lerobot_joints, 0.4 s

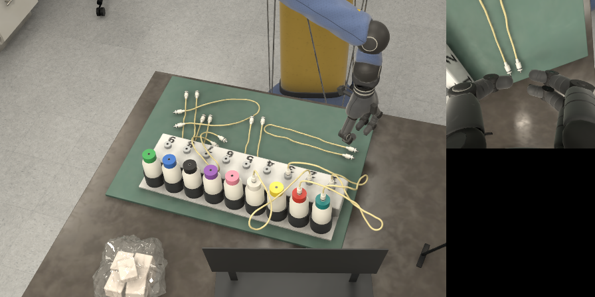R joints 100 3 -114 77 -69 11 26, 850 125 87, 6 -2 -100, -75 66 -5, 26, tips 0 -25 159, 15 24 160, -15 23 160. Torso joints 785. Base. Camera 2120 -38 1548, -63 -13 -77, -10 99 -8
{"j1.pos": 100.0, "j2.pos": 2.6, "j3.pos": -114.2, "j4.pos": 76.6, "j5.pos": -69.1, "j6.pos": 11.4, "j7.pos": 25.7, "grip.pos": 17, "thumb_x.pos": 0.0, "thumb_y.pos": -25.1, "thumb_z.pos": 158.7, "index_x.pos": 15.2, "index_y.pos": 23.8, "index_z.pos": 160.5, "middle_x.pos": -15.2, "middle_y.pos": 23.5, "middle_z.pos": 160.0, "t1.pos": 785.4, "forward.pos": 0.0, "left.pos": 0.0, "turn_left.pos": 0.0}

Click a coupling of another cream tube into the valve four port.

{"j1.pos": 99.7, "j2.pos": 3.3, "j3.pos": -114.3, "j4.pos": 77.5, "j5.pos": -68.7, "j6.pos": 10.7, "j7.pos": 25.6, "grip.pos": 17, "thumb_x.pos": 0.0, "thumb_y.pos": -24.9, "thumb_z.pos": 158.2, "index_x.pos": 15.2, "index_y.pos": 23.8, "index_z.pos": 160.4, "middle_x.pos": -15.2, "middle_y.pos": 23.4, "middle_z.pos": 159.7, "t1.pos": 785.3, "forward.pos": 0.0, "left.pos": 0.0, "turn_left.pos": 0.0}
